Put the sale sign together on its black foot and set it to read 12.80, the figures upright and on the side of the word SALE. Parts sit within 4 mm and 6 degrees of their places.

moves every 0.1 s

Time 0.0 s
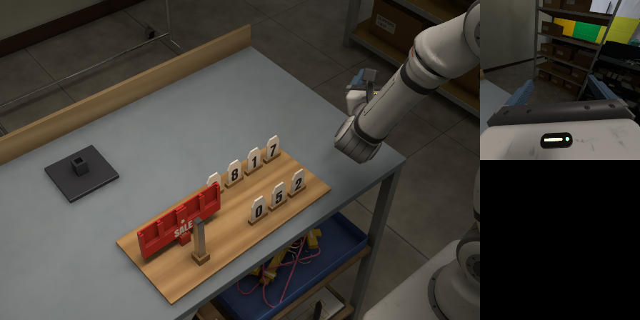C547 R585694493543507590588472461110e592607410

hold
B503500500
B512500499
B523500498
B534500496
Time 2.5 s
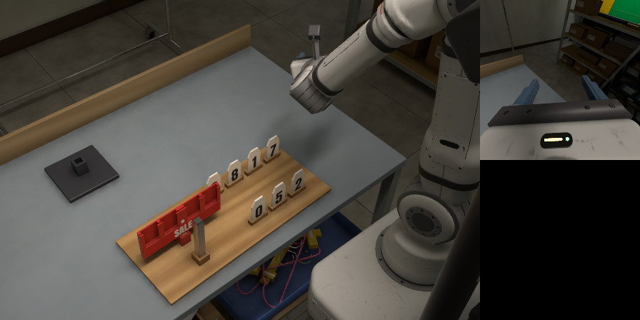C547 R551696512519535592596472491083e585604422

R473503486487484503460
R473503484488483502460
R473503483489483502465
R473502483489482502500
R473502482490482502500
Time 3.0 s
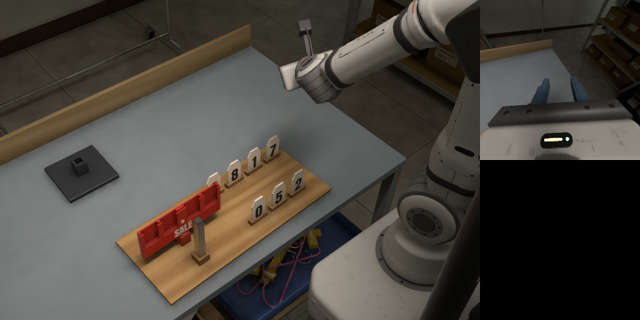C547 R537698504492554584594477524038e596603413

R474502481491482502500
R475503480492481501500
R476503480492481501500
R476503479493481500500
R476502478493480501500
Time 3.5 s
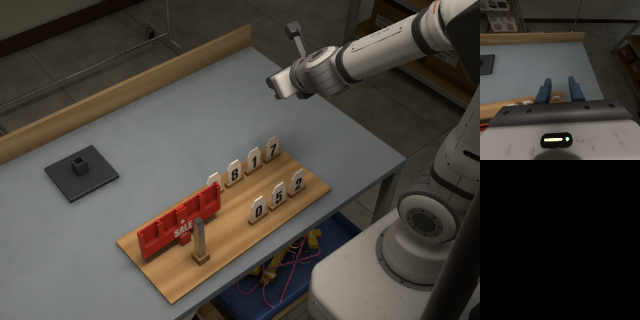C547 R525699493466564569581483555034e603604408

R477503477494480500500
R478503476495480501500
R478504475495480500500
R479505475495480500500
R480504475496480500500
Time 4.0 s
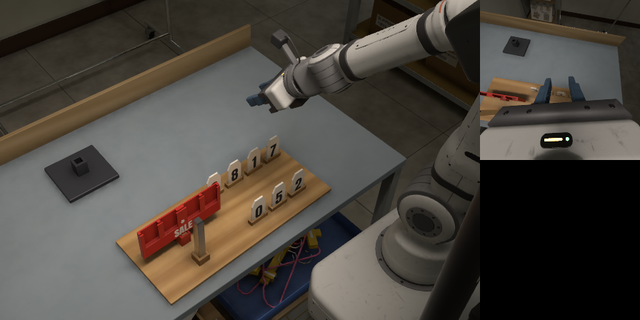C547 R513701481445569548558490581034e604604407

R482505474497480500500
R482505473497480500500
R483506473497479501500
R483506473497479501500
R484507473497480501500
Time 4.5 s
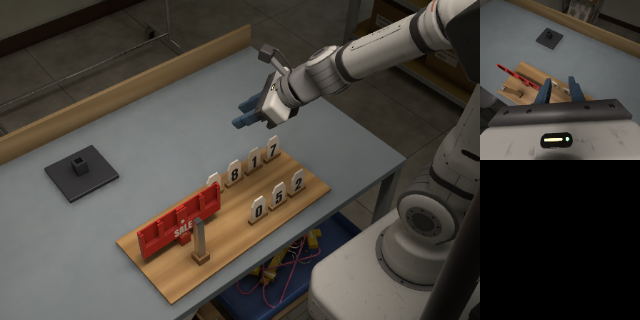C547 R505704468432570522526494596034e602604409

R484507472498480501500
R485507472498480501500
R486508472498479501500
R487508472498479501500
R487509473498480501500
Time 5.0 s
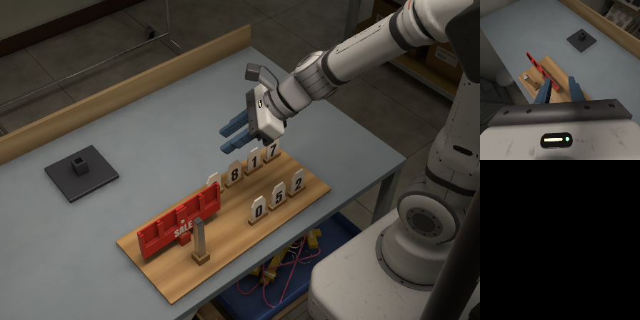C547 R497708453428569495491498600034e595603414

R487509472498480501500
R488510472498479501500
R488510473498479502500
R489510473499480502500
R490510473499480502500
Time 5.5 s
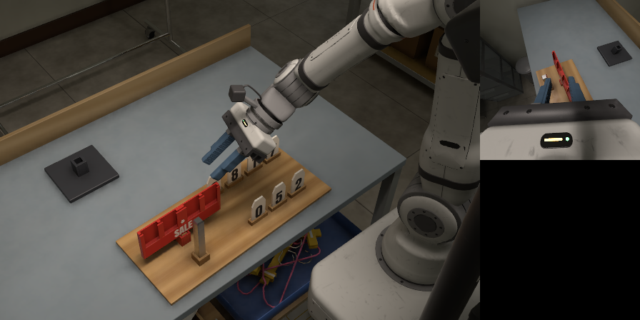C547 R491713439433567468457500590034e584604422

R490511473498480502500
R491511476498481502500
R493509481499485501500
R496505487500490501500
R499502493
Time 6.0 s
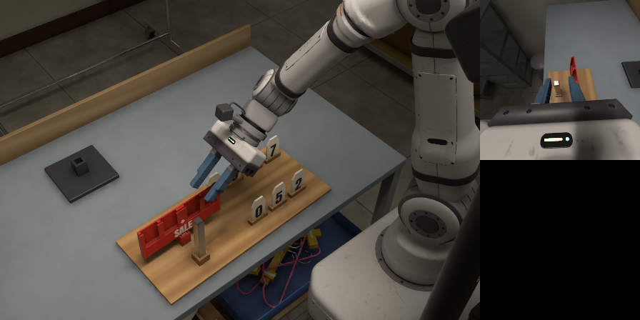C547 R488717430442565451435500576034e573606428

hold
R500500500499500500500
hold
hold
R503499499
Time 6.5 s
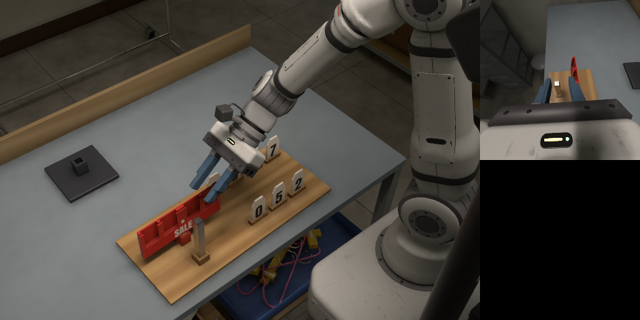C547 R488717430442564450435500576034e572606428

R506499497499500500500
R507499496498500499500
R507500497497500499500
R505500498
hold
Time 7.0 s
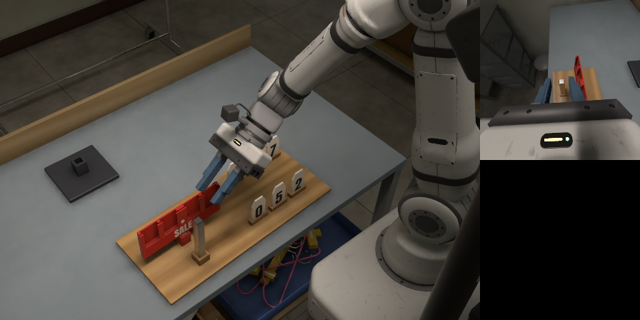C547 R491717428442563448435503576034e573606428

hold
hold
hold
R497507498
R494515496
R491524493
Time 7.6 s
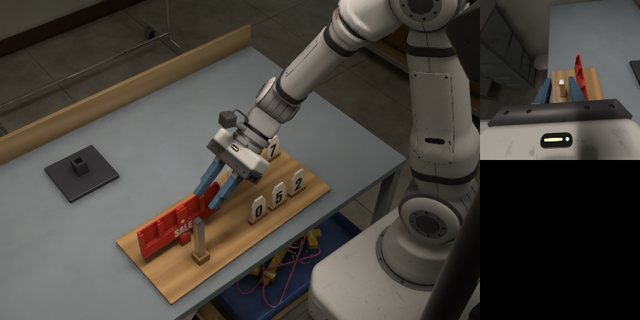C547 R489721427442563448435503576034e571607429

R490528492
R490530490
R489530491
R491526492
R493519495
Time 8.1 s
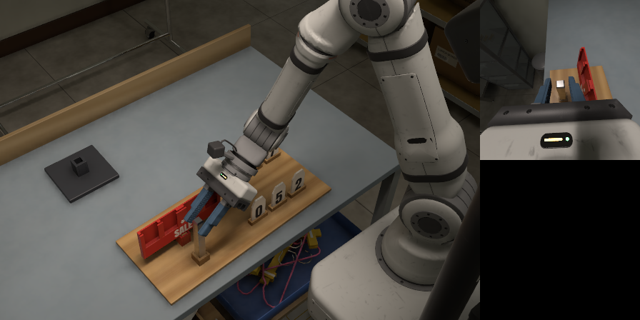C547 R484735423443563448435503576034e555613435

R496510497
hold
hold
R501499500500500500466
hold
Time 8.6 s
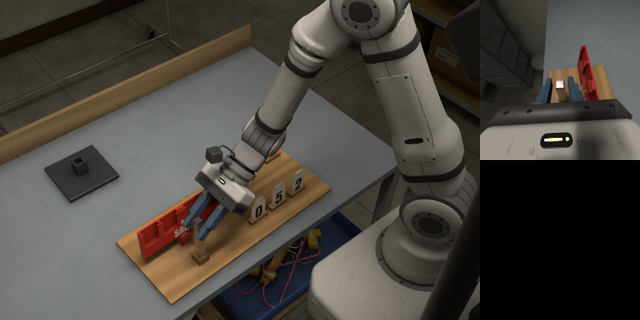C547 R484737422442563448435503576026e552614435

R500500500
hold
hold
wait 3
R500491500
R500479500
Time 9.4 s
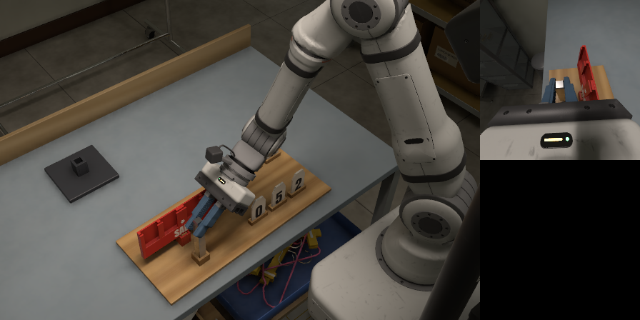C547 R484736422442563448435503576016e553614435

R500462500
R499449501
R494442505
R489441509
R480447516
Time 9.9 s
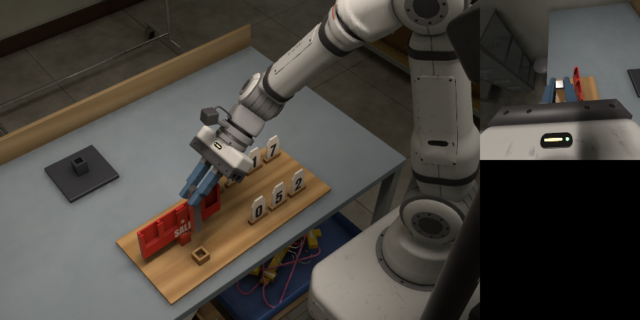C547 R482712424443564448435503576016e572606426

R472454523
R464468530
R458481535
R454496538500501500500
R453506539
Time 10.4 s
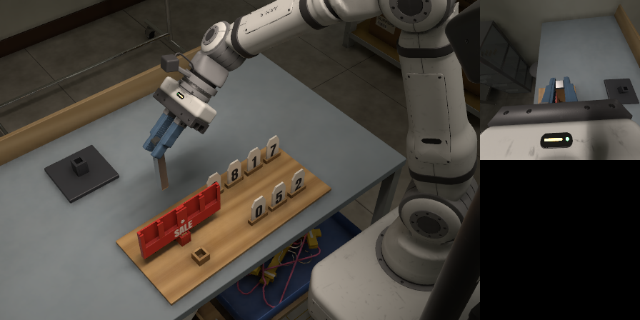C547 R463698439443564448435503576016e565608431

R455514538500501501500
R455518538
R456520537500502501500
R456521536
R456521536
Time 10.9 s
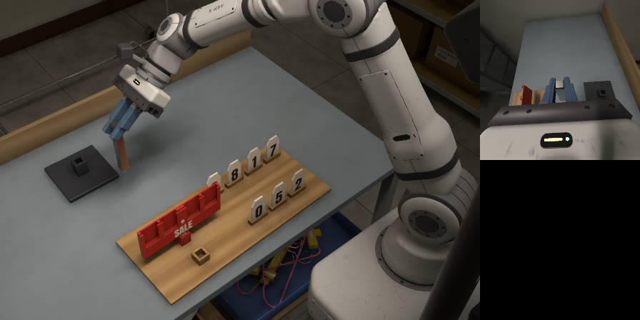C547 R441707458442564449436504577016e544621446

R456522537
R456522537501501501500
R456521536
R457520535
R460520533500501501500
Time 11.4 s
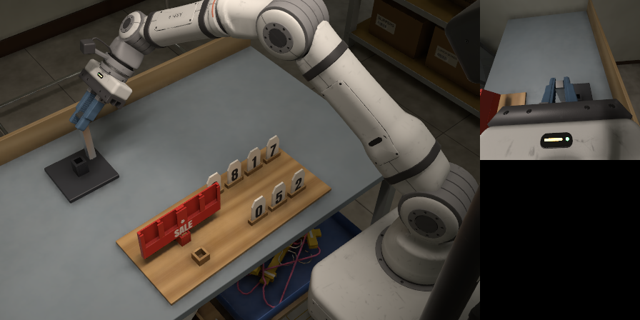C547 R419718477442564450436503577016e526643459

R471519524
R483516513
R494509505500501501500
hold
R500500500
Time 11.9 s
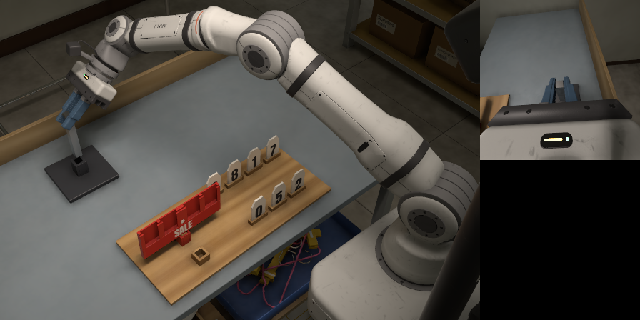C547 R411724484441563450437502578016e520656464

R500500499
hold
hold
hold
R500502500
R500504499
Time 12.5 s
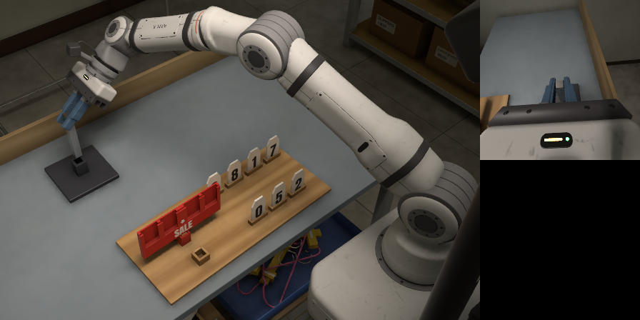C547 R411725484441563450437502578016e519656464

R499506499
R499505499
R499505499
R500505499
R500506500
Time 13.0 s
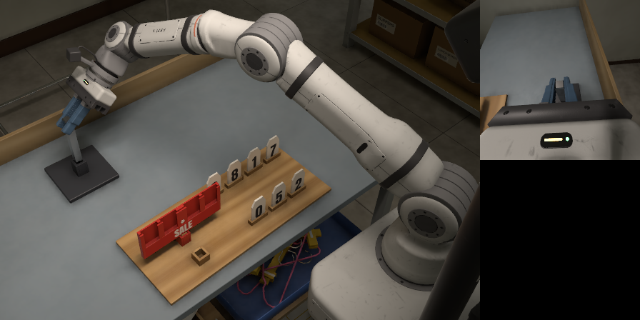C547 R410728483441563450437502578016e519657464

R500506500
R500505500
R501503499
hold
hold
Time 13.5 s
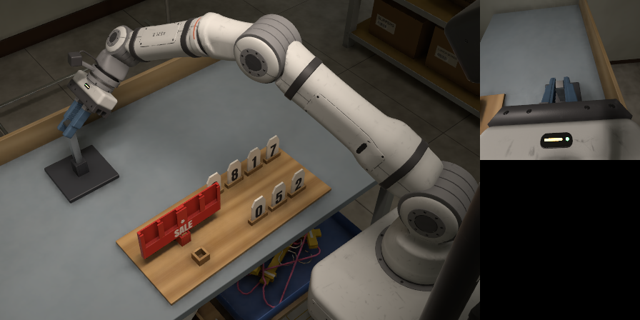C547 R411730483440563451437502578016e518658464

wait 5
R500506499
R500514499
R500519499
R500518499499500500519
R500511499
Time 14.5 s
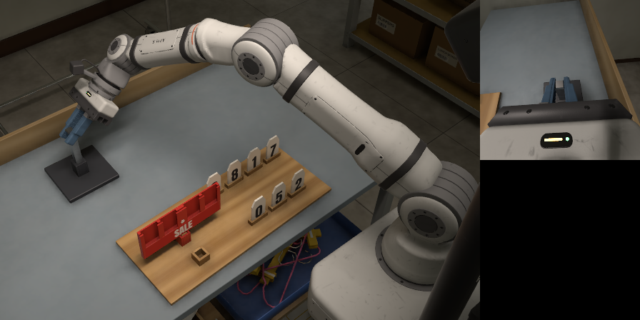C547 R411736483440563451437502578018e517661465

hold
hold
hold
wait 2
R503492502
R506483504500500500496
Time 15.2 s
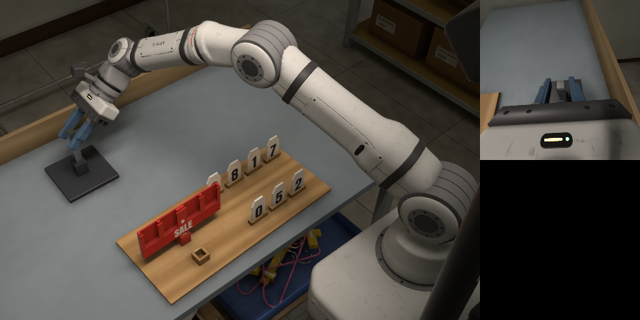C547 R411737483440563450437502578035e517661465

R511469506
R516459506
R522453504
R529454499
R536462490501499499500
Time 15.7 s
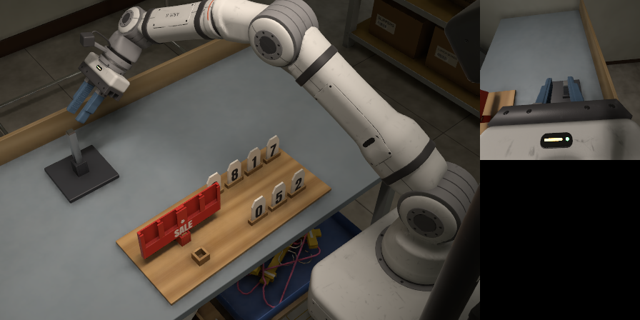C547 R420717485440563451438502578031e526646463

R541473481
R544487473
R544500468500499498500
R542510465
R540516463
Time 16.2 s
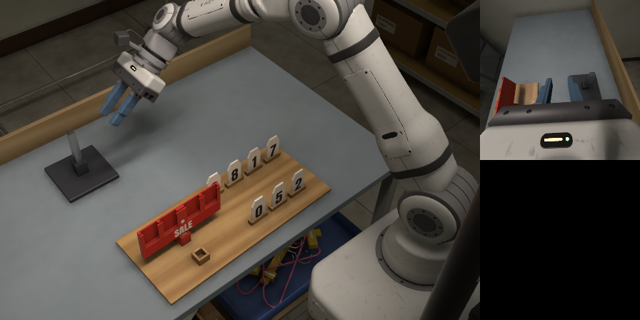C547 R441712472442564451437502578031e541627453

R539519463501499499500
R539519463501498498500
R538519464
R538519464
R539519464500499499500
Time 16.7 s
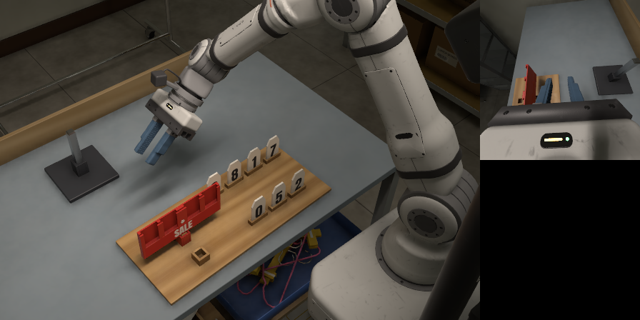C547 R460721454443566450436503577031e550618445

R539519463501499499500
R536518465501499499500
R533517469
R522516477500499499500
R510514486500499499500
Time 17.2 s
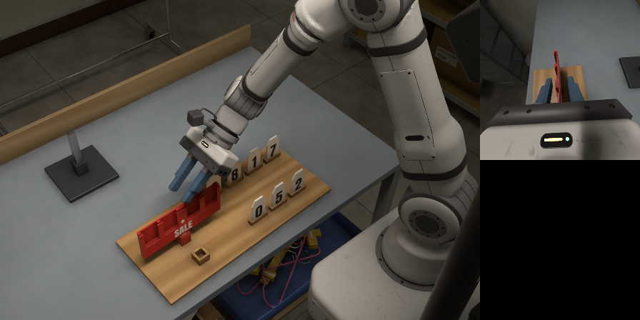C547 R477730438444567451435502576031e555613439

R502509494
R500504498
hold
hold
hold
hold
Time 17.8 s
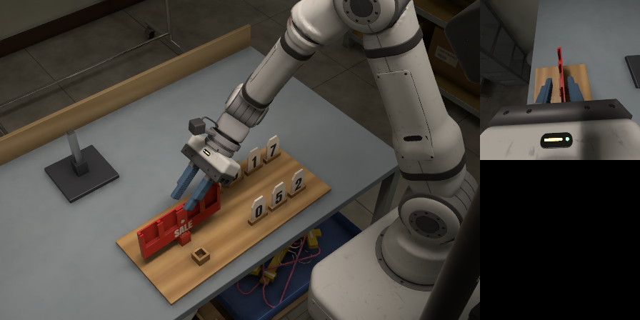C547 R477732436445567450435503576031e554614439

hold
R500500501
hold
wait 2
R497506498
R495513497
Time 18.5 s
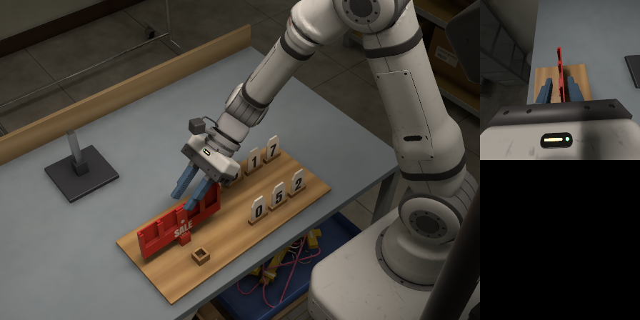C547 R477733436445567450435503576031e553615439

R494517495
R495516496
R497510497
hold
hold
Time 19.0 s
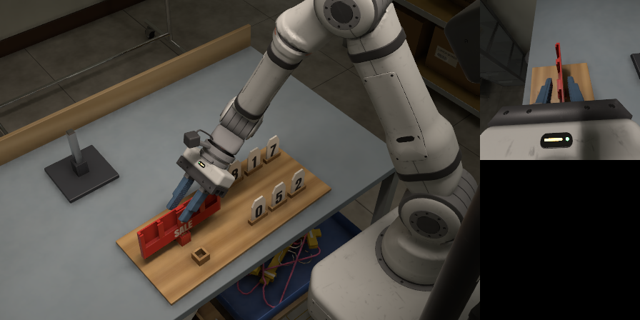C547 R475739434445567450435503576031e548618441

R501499500500500500470
R500500500
R500500500
hold
hold
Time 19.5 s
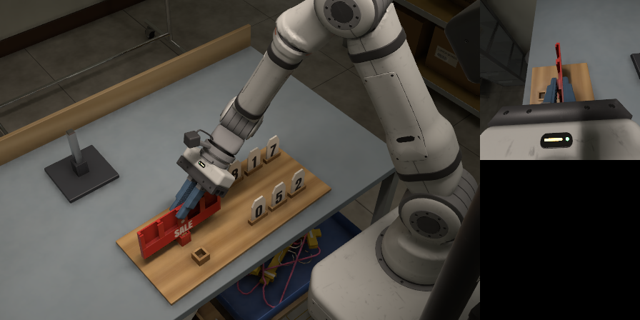C547 R475739434445567450435503576011e548618441

hold
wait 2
R500491500
R500480500
R499463501
R496451503
